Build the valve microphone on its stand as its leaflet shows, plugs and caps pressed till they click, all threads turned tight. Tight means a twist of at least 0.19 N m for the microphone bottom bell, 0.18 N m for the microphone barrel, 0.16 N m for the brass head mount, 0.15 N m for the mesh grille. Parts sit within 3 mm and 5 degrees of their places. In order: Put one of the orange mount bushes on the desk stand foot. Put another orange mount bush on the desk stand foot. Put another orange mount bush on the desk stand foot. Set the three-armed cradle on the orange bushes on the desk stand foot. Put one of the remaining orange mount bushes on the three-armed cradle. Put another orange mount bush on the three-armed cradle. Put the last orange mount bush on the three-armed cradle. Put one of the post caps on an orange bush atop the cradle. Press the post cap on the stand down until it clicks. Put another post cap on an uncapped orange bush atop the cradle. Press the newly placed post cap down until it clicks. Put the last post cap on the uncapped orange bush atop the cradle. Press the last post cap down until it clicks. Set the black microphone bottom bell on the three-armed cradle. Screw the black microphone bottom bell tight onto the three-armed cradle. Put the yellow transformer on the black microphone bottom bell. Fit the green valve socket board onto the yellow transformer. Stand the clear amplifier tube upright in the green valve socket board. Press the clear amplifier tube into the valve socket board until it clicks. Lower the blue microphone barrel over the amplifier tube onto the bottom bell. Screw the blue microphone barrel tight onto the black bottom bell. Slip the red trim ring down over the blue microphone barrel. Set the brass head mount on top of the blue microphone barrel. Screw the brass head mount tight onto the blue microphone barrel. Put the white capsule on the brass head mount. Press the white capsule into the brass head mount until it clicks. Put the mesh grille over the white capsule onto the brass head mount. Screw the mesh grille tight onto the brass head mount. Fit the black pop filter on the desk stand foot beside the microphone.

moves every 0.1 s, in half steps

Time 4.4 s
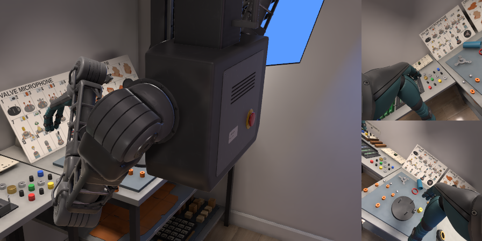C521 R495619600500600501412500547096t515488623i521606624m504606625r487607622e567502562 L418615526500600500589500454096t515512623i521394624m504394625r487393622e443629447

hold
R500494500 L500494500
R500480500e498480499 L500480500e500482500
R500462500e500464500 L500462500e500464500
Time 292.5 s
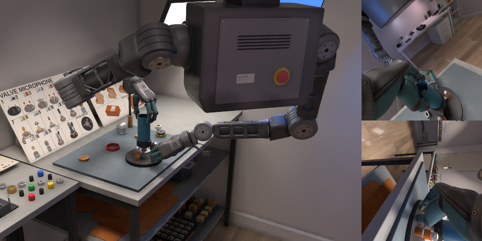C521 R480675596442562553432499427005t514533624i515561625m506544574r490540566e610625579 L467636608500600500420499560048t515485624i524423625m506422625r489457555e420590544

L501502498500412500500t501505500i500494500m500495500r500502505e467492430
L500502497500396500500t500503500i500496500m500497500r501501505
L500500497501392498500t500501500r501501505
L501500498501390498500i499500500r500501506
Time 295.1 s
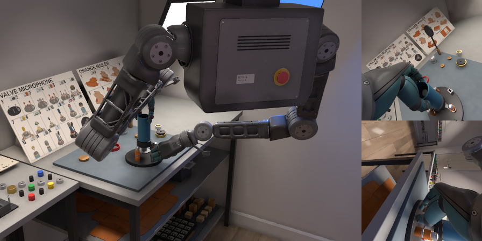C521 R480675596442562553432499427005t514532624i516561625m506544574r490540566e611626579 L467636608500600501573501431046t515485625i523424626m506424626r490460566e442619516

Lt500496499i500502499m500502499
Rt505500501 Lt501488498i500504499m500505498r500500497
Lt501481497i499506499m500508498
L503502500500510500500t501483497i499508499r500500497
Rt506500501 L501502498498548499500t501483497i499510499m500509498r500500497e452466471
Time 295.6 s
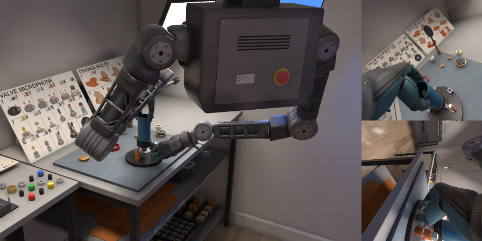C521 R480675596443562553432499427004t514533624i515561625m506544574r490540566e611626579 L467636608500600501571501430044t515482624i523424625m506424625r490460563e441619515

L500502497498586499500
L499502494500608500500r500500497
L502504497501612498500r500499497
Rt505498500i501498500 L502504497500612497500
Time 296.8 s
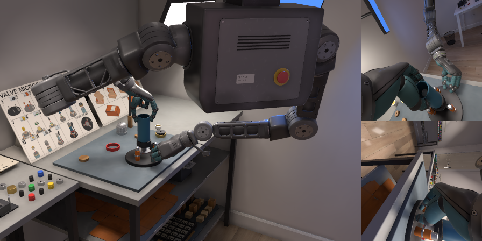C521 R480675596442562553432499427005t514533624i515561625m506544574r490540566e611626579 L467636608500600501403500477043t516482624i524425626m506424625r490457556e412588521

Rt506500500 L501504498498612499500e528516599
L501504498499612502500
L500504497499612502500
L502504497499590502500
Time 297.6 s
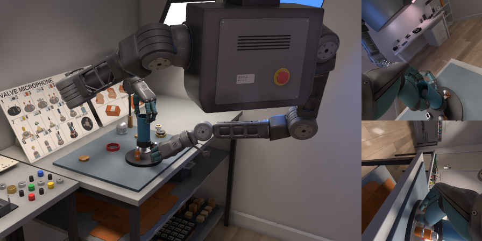C521 R480675596442562553432499427005t514533624i515561625m506544574r490540566e611626579 L467636608500600500428500569043t515482624i524425626m506424625r490457556e421591545

Rt506500501 Lt500491499i500505499m500504499
L501504498500498500500t501500500i500500501m500501500r500501500
L501504498500494500500t501502500i500498500m500498500
L500502497500486500500t501504500i500496500m500496500
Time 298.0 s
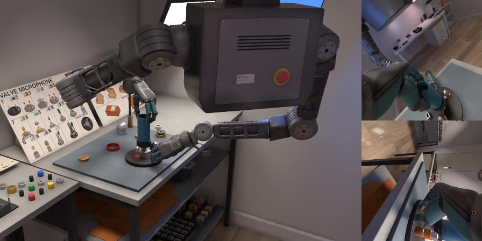C521 R480675596442562553432499427004t514533625i515561626m506544574r490540566e611626579 L467636608500600500426500568046t515484624i524423626m506423625r490457556e421591545

L501502498500462500500t501505500i500494499m500494500r500501502
L501502498500428500500t500504500m500496500r500501505e472492443
L500502497500402500500i500498500r500502507
Rt506499500 L500500497500392500500r500502506
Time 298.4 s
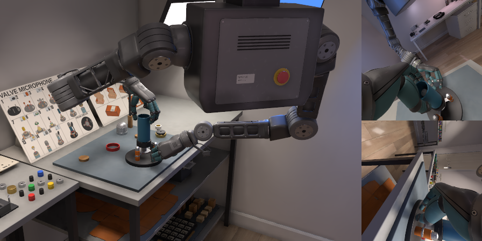C521 R480675596443562553432499427004t514533625i515561626m506544574r490540566e611626578 L467637608499600500405499530056t516489624i524418625m506418625r490459561e416590535

L502500497500390500500t499500500r500501505
L501500498501392498500
L501500498503394500500
L501500498503398500500
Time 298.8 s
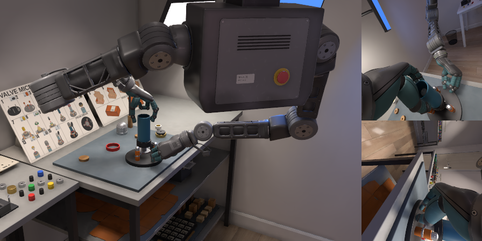C521 R480675596442562553432499427005t514533624i515561625m506544574r490540566e611626579 L467637608499600500410499456056t515489624i524418626m506418625r490460565e410584517

L504498498501400498500e499496440
L506498499501402498500e524544446
L507500497500402500500e551588453
L503500500500396500500e564598469
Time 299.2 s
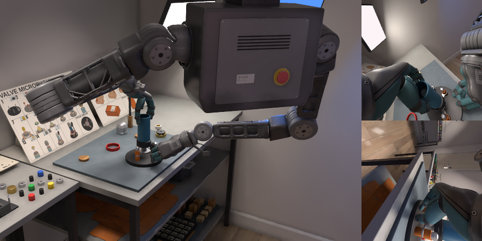C521 R480675596442562553432499427005t514533624i515561625m506544574r490540566e611626579 L467636608500600500459500409056t515489624i524418626m506418625r490460566e414591506

L500502500500392500500
L500500500502390501500
L503500500500390503500
L503500500499390502500
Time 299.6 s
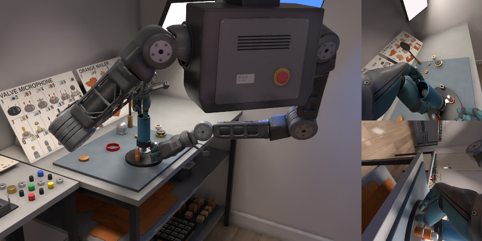C521 R480675596442562553432499427005t514533624i515561625m506544574r490540566e610626579 L467636608500600501533501406056t515489624i524418626m506418625r490460566e429610507

Ri501500500 L503500500499400502500
L503500500499438502500
hold
hold
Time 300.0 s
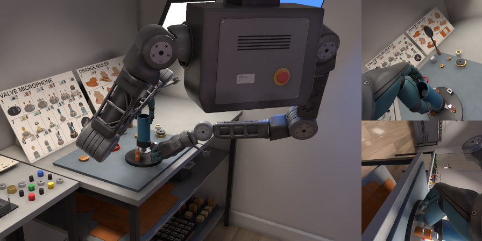C521 R480675596442562553432499427004t514533624i515561625m506544574r490540566e610626579 L467636608500600501572501431056t515489624i524418626m506418625r490460566e442620515

L502502497
hold
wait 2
L504502498
hold
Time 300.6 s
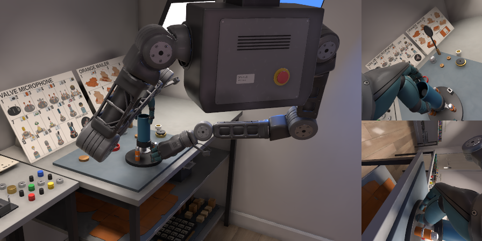C521 R480675596442562553432499427005t514533624i515561625m506544574r490540566e611626579 L467636608500600501572501431056t515489624i524418626m506418625r490460566e442620515

L501502498500498500500
Ri501499501
L501500498t500499500i500501500m500501500
Lt500495500i500505500m500505500
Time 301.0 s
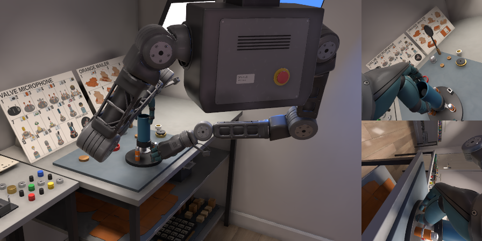C521 R480675596442562553432499427005t514532624i515560626m506544574r490540566e611626579 L467636608500600501573501431055t515488624i524419626m506419625r490460566e442620515

hold
Rt506501500i501501500 Lt500495500i500505500m500505500
Lt500496500i500506500m501500500
Lt500496500m500499500
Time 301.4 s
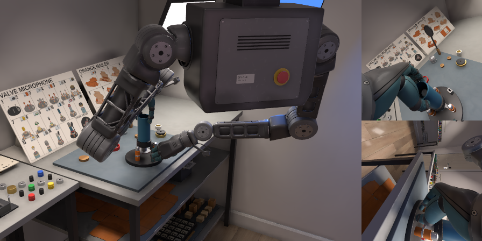C521 R480675596442562553432499427004t514533624i515560626m506544574r490540566e611625579 L467636608500600501573501431046t515484625i524424626m507422625r490460566e443620515

Li499502499m500503499
Lt501490499i499505499m500506499r500499498
Lt501484497i499508498m500509498r500500497
Ri501501500 L501502498500526500500t501483497i499509499r500500497
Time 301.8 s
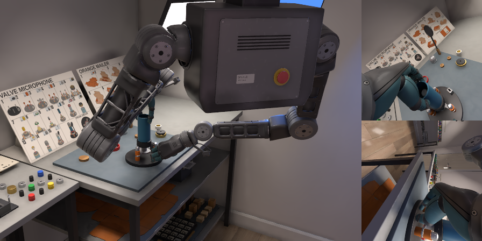C521 R480675596442562553432499427004t514533624i515561626m506544574r490540566e611625579 L467636608500600501572501430044t515482624i524425625m506423625r490460563e443620515

L501502498500564500500t501482496i499510498m500509498r500500497
L500502497498592499500r500500497
L500502497498602499500r500500497e406416452
L500502497501604498500r500499497
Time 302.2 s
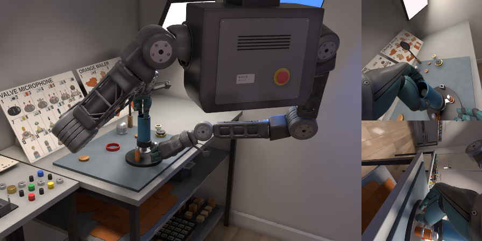C521 R480675596442562553432499427004t514533624i515561625m506544574r490540566e611625579 L467636608499600500517500401043t516482624i524425625m506424625r490460559e428609507

L501502496501602498500
L501502496500600497500
Rt506500501 L501502498498600499500t500483497i499510499r500499498
L498502499500598497500
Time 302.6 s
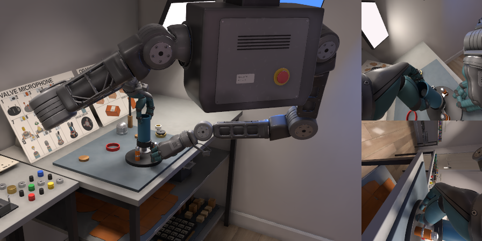C521 R480675596443562553432499427004t514533624i515561625m506544574r490540566e611625579 L468636608499600500449500414043t515482624i524425625m506424625r490458557e415592506

L500502500500598497500
Ri501499500 L498502499500598497500e504510552
L501502498500600500500
Rt506499500 L501504498500602500500
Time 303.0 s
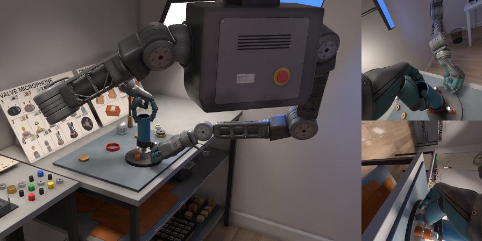C521 R481675596443562553431499427004t514534625i515562625m506544574r490540566e611625578 L467636608500600501406500466043t515482624i524425626m507424625r490458556e414592516

L501502498500604500500
Ri502499500 L501502498498586499500
Rt506499500 L503502500500548500500
Ri502499500
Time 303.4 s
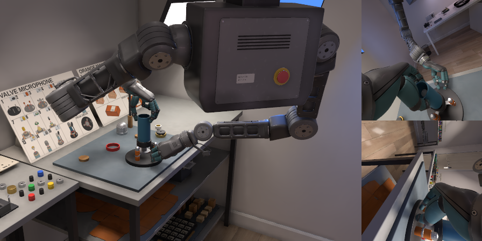C521 R480675596443562553432499427004t514533624i515561625m506544574r490540566e610625578 L467636608500600501401500514043t515482624i524425626m507424625r490458556e418595530

L502502497499502502500
L501502498
hold
hold
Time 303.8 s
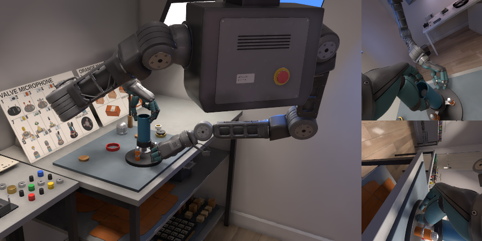C521 R480675596442562553432499427005t514533624i516561625m506544574r490540566e610625579 L467636608500600500401500515043t515482624i524425626m507424625r490458556e418595530

hold
L501502498500498500500t500485498i499508499m500507499r500499499
L501502498500496500500t500494499i500503499m500503499r500499500
L501502498500490500500t500501500i500499500m500499500r500501500
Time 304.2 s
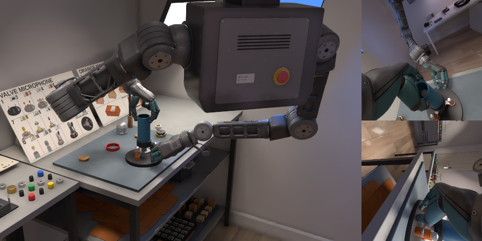C521 R480675596442562553432499427005t514533624i516561625m506544574r490540566e610625579 L467636608500600500401500513044t515483624i524425625m507423625r490457556e418595530

Ri501499501 L501502498500478500500t500503500i500497500m500497500r500501501
L501502498500450500500t500504500i500495500m500495500
L501502498500424500500t501505500i499493500m500495500r500501504
Rt506500501 L502500497500410500500t500503500i499496500m500498500r500501505
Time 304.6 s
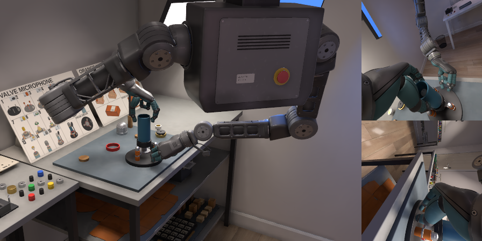C521 R480675596442562553432499427005t514532624i515560626m506544574r490540566e611625579 L467637608499600500404500473055t515488624i524418626m507418625r490459559e416594522

L502500497500408500500r500501506
L501500498500408500500r500501505
L501500498501414498500r500501504
Ri501500499 L503498500501444498500
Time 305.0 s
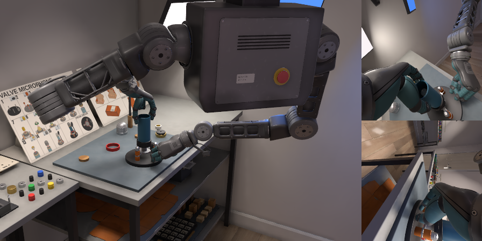C521 R480674596442562553432499427004t514533625i515560626m506544574r490540566e611625579 L467636607500600500437500423056t515489624i523418626m507418625r490460565e413589509

Rt506500500 L503500500501476498500
hold
Rt506499500i502499500
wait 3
L500502497
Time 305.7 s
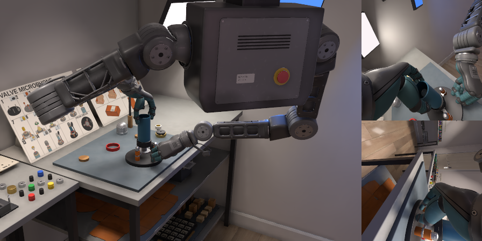C521 R480675596443562553431499427004t514533624i515561625m506544574r490540566e610625578 L467636608500600501440501420056t515489624i523418626m507418625r490460565e413589508

hold
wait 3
Lt500495500i500505500m500505500
hold
Rt506499501 Lt500495500i500505500m500505500
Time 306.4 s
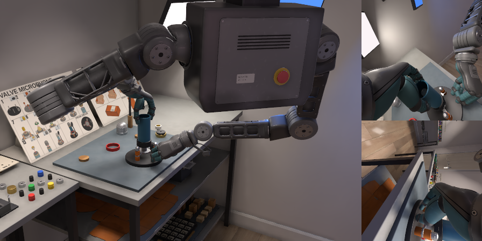C521 R480675596443562553432499427004t514533624i515561625m506544574r490540566e610625578 L467636608500600501440501420049t515485624i523421626m507422625r490460565e413589508

Lt500496500i500505500m500499500
Lt500496500i500502500m500499500
Li500502499m500503499
Rt506498500i502498500 Lt501488498i499506499m500508499r500499498
Lt501480496i499511498m499511498r500500497
L501500498500506500500t501479496r500500497
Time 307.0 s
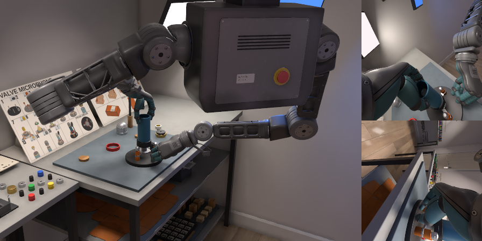C521 R480675596443562553431499427005t514533624i516561625m506544574r490540566e610625578 L467636608500600501440501420044t515482624i523424625m506423625r490460564e413589508

L501500498500534500500t501479495i499513498m500512497r500500497
L501500498500566500500r500500497
L501500498500584500500r500500497
L501502498500588500500r500499497
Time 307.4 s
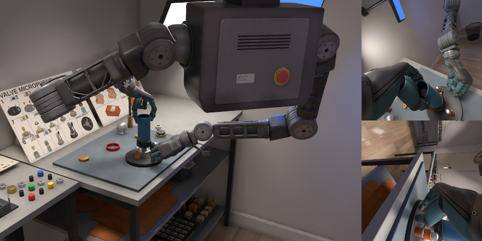C521 R480675596442562553432499427005t514532624i516560625m506544574r490540566e610625579 L467636608500600501415500447043t517482624i524424625m506424625r490460560e413590513

L501502498500590500500
Rt506500501 L501502498500590500500
L502502497499590502500t495479496m500510498r500499498
Ri501499500 L501502496499586502500
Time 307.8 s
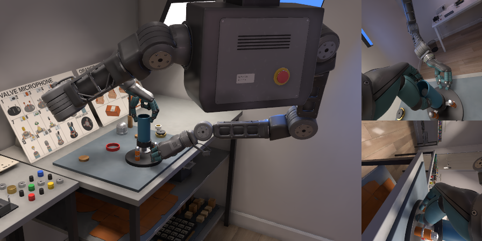C521 R480675596442562553432499427004t514533624i516561626m506544574r490540566e610625579 L467637608500600501400500506042t521482624i523424625m505425625r490459557e417594528

L500500497499556502500t491479495
L500500500500524500500
Lt489480495i500509498m501511496r500499499
hold
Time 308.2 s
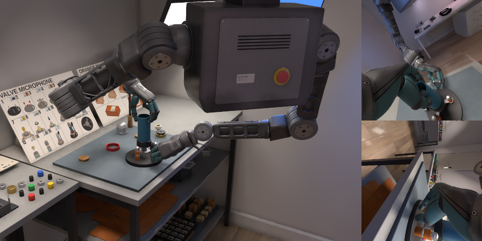C521 R480675596443562553431499427004t514533625i515561626m506544574r490540566e610625578 L467636607500600500405500531040t522480624i524426625m505424625r490457556e419594534

Lt493486497i500507499m501509498
Rt506499500 Lt497495499i499502500m500503500r500500501
L502500501500500500500t500501500i499499500m500499500r500501501
Lt500503500i499497500m500497500
L502498501t499505500i500495500m500495500
Lt495510500i500491500m501492500r500501504
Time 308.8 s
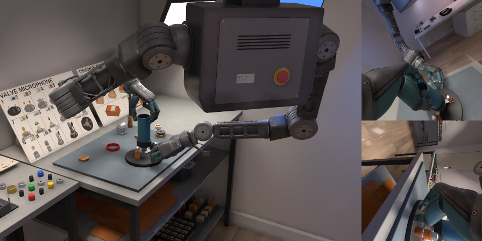C521 R480675596442562553432499427005t514533624i515561625m506544574r490540566e610625579 L467636608500600500405500531049t522485624i524421625m505419626r490458557e419594534

Lt493508500i500492500m501495500r500501505
Lt494504500i500496500r500501505
Lr500501505
L501498498i500501500r500501504
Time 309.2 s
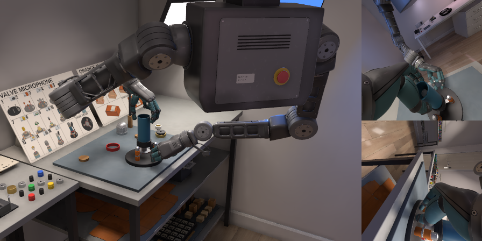C521 R480675596442562553432499427005t514533624i515561625m506544574r490540566e610625579 L467636608500600500405500531060t516491624i524416625m506416626r490460564e419594534

L501484498r500500503
L501466498m501501500
Ri502500500 L501456498r500500501
L501458498
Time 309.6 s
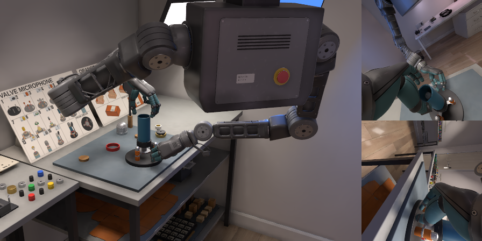C521 R480675596442562553432499427005t514533624i515561625m506544574r490540566e610625579 L467629608500600501405500531060t516490624i523416625m507416626r490460566e418593535

L501474498
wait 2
Ri501499500
L501500498
Lt499502501i499497501m499505498
Lt499509501i497489501m498519489
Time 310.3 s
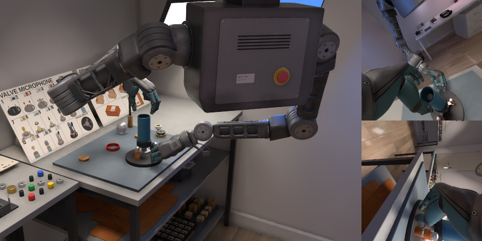C521 R480675596442562553432499427005t514533624i515561625m506544574r490540566e610625579 L467627608500600500405500531060t515491625i523415626m506418625r490460566e418592535

Lt500516500i494483500m499536468
Lt500518498i493483497m500532460
Lm502517464
hold
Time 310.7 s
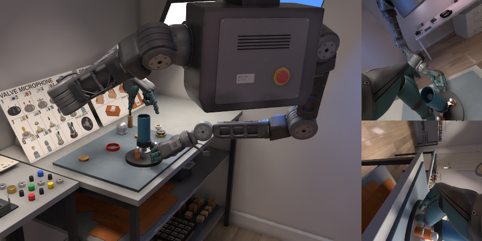C521 R480675596442562553432499427005t514533624i515561625m506544574r490540566e610625579 L467627608500600500405500531070t515510624i516396624m506456583r490460566e418592535

Lm500501492
Lm500500497
Rt506499501
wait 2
Rt506499501
hold
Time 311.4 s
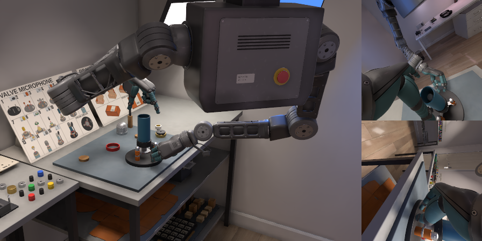C521 R480675596443562553431499427004t514534625i515561625m506544574r490540566e610625578 L467627608500600500405500531072t515512623i515394623m506456574r490460566e418592535

hold
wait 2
L489494505496490502500t500489501i499511502
L479486512490480503500
Rt506498500 L464488519486470502500t500493500i500509501
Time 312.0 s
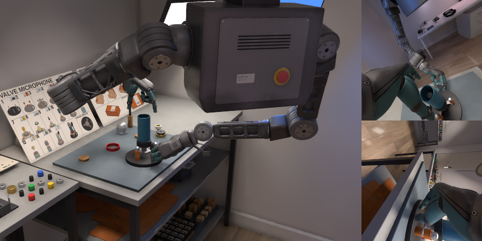C521 R480675596443562553431499427004t514534625i515561625m506544574r490540566e610625578 L465625609499600497403500524059t515503624i515403625m506456574r490460566e418591536

Ri502498500 L458496521484466501500t500495500i500506500
L451502524483464503500t500496501i500504501
L450502526484464501500t500488501i500511501m500500498r500500498
L450502526484464501500t500495500i500505500m500500499r500499500
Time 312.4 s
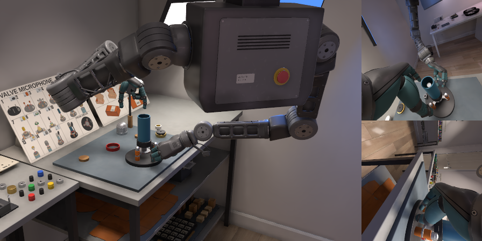C521 R480675596442562553432499427005t514533624i516560625m506544574r490540566e610625578 L455625613500599486400500500048t515496625i515411626m506456574r490460565e417590537

L448502524484462498500t500489500i501510500m500500498r500500498
L448500524484464498500t500505499i500494499m500500501r500500501
L448500524484464498500
L450502526483464496500
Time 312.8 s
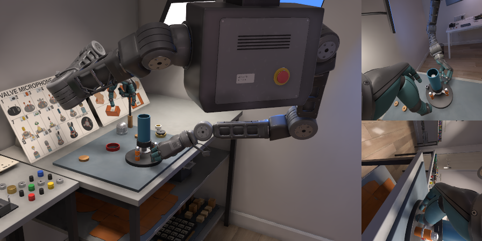C521 R480675596442562553432499427005t514532624i516560625m506544574r490540566e610625579 L445625618507597475403500474046t515494624i515411625m506456574r490460565e417588539

L448506524485464494500
Ri501499500 L448510524485464494500
L449516523486464495500
L453524521487464493500
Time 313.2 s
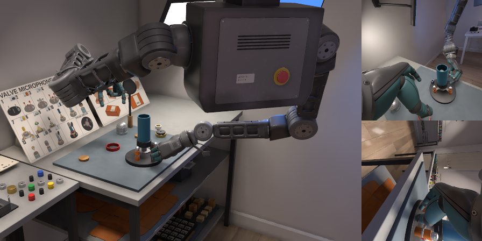C521 R480675596442562553432499427005t514532624i515560625m506544574r490540566e610625579 L435626623519593468413500450050t515497624i515409625m506456574r490460566e418587542

L457530519487464491500
Ri501500500 L464540516488464489500
L469546512488464489500
Rt506500501 L475554507488464489500
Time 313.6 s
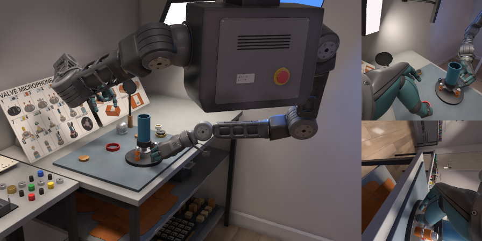C521 R480675596442562553432499427005t514533624i515561625m506544574r490540566e610625579 L427633627534588466429501430050t515497624i515409625m506456574r490460566e419589544

L482554504488464489500
L489558502491464489500
L490560500492464487500
L491560499492464487500
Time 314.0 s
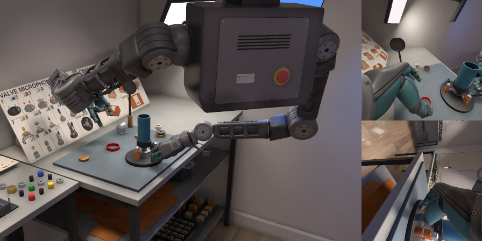C521 R480675596443562553431499427004t514534625i515561626m506544574r490540566e611625578 L424645628550582471449501414050t515497624i515409625m506456574r490460566e421593542

L494558498493464485500
L495558497493462485500
Rt506498500 L495560497496462485500
Ri502498500 L493560495496464485500e509524477
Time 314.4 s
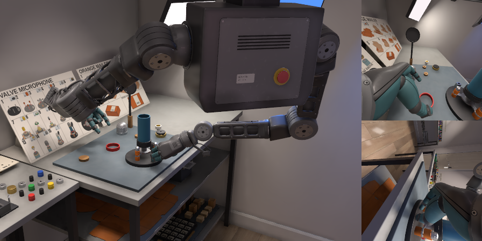C521 R480675596443562553431499427004t514533625i515561625m506544574r490540566e610625578 L423656628565574482473500404050t515497624i515409625m506456574r490460566e424599538

L495558497496464485500
L493554495498466486500
L498550496499470487500
L498538496500478490500
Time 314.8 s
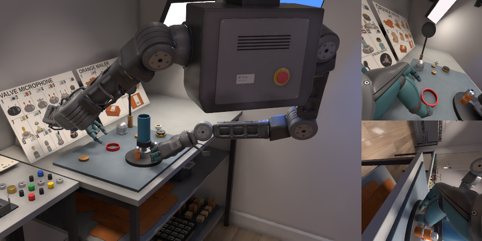C521 R480675596442562553432499427005t514532624i516560625m506544574r490540566e610626579 L422667628574567497496500400050t515497624i515409625m506456574r490460566e427604534

L500524500500486493500
L498512499500492497500
Ri501500500
hold
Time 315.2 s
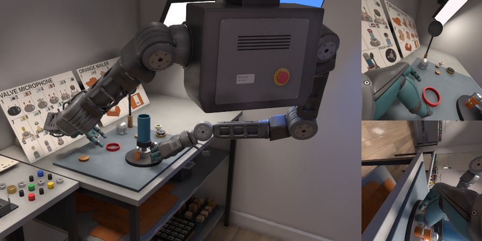C521 R480675596442562553432499427005t514532624i515560625m506544574r490540566e610626579 L422670629577564503503500400050t515497624i515409625m506456574r490460566e428605534

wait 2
Rt505500501
hold
L503500500
Rt506499500
hold
L502502497
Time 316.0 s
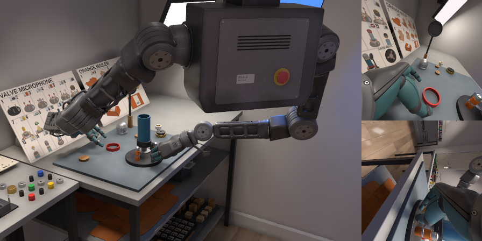C521 R480675596443562553431499427004t514533624i515561625m506544574r490540566e611626578 L422670629576564503503500400050t515497624i515409625m506456574r490460566e428605534

hold
L506504499
L520516500503500500500
L539530501
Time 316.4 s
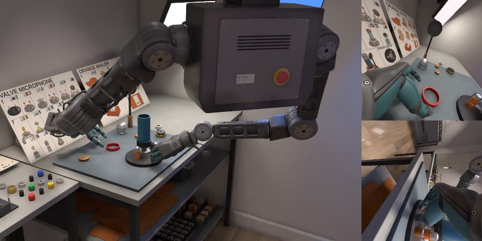C521 R480675596442562553432499427005t514533624i515561625m506544574r490540566e611626579 L423670629576565503503501400050t515497624i515409625m506456574r490460566e428606533

Rt506500501 L547536499
L539532501
L523520499
hold
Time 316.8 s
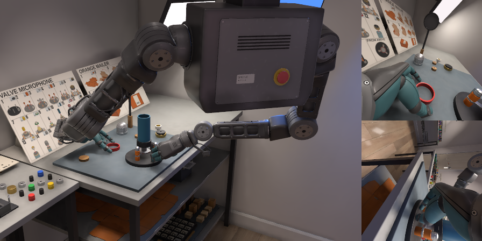C521 R480675596443562553432499427004t514534625i515561626m506544574r490540566e611626578 L431677629577564503503501400050t515497624i515409625m506456574r490460566e432609533

hold
hold
Lt500493500i500506500
Rt506498500
Li500506500
